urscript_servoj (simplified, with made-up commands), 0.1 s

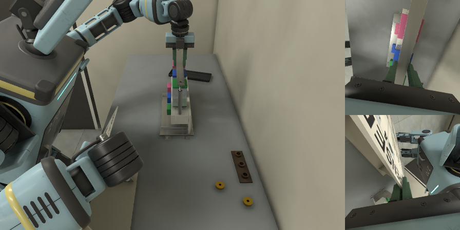R joints 143 77 -103 115 -35 94 -37, 331 -288 246, -41 57 -71, -87 -1 50, 3. L joints 146 41 -105 89 111 -95 136, 539 251 260, 0 0 -100, 100 0 0, 27. Torso joints 395. Base. Camera 511 -678 690, 0 80 -60, 100 0 0
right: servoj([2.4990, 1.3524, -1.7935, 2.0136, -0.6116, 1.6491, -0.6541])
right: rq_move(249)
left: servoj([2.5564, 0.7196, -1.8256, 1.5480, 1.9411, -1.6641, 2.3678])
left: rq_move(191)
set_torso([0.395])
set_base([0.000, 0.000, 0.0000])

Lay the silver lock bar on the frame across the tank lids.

right: servoj([2.4993, 1.3524, -1.7933, 2.0135, -0.6107, 1.6503, -0.6534])
right: rq_move(255)
left: servoj([2.5538, 0.7227, -1.8258, 1.5561, 1.9385, -1.6600, 2.3719])
left: rq_move(216)
set_base([0.000, 0.000, -0.0002])
